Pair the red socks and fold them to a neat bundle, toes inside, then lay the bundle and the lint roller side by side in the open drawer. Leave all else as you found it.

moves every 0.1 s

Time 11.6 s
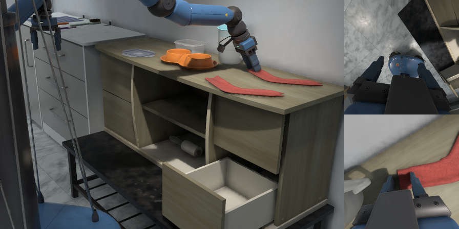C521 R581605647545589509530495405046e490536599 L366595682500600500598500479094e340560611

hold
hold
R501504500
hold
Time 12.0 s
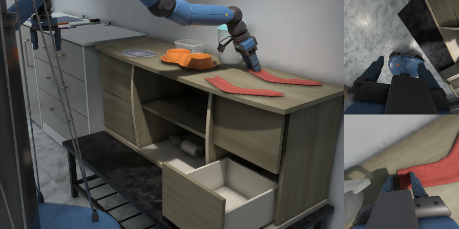C521 R582605647545589509530495405046e490536599 L366595682500600500598500479094e340560611

R501504500499500500460
R501504500499500500460
R501504500500500500460
hold
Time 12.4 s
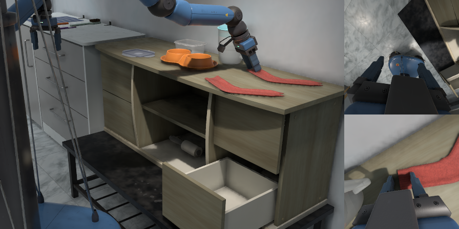C521 R582605647544589510530496405044e490536599 L367595682500600500598500479094e340560611

hold
R501504498499500499463
hold
R499505500
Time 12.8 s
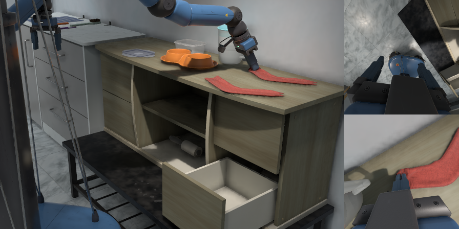C521 R582605647546588509530495405003e490537599 L367595682500600500598500479094e340560611

hold
R499506500
hold
hold
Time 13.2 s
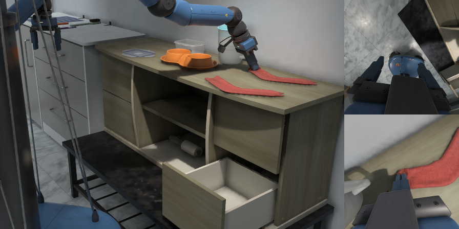C521 R582605647546588509530494405003e490536599 L367595682500600500598500479094e340560611

R500507500
hold
R499506500
hold
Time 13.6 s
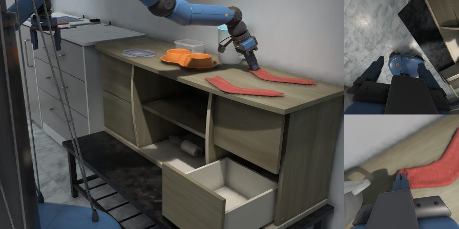C521 R582605647546588509530494405003e490536599 L366595682500600500598500479094e340560611

hold
hold
R500502497
R501497494501500502500
